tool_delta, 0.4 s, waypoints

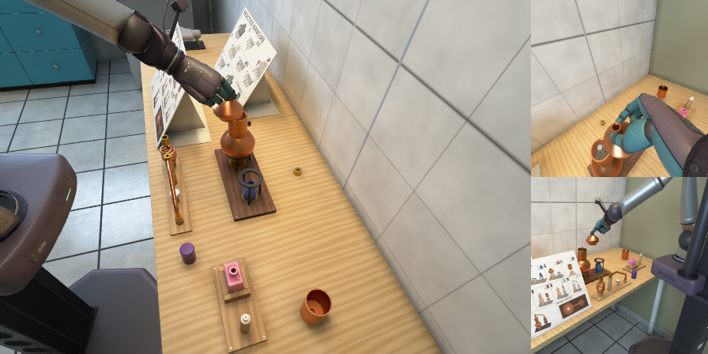R -63 406 625, 44 75 49, 74 0 -67, 7, tips 15 32 124, 16 62 125, 7 45 63, -10 42 56, -22 41 51. Base. Camera 724, 6 75 66, 100 -8 0

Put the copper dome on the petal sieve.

R506498507500500500493t502517494i503484494m500500500r501499501l500500500 B500500500
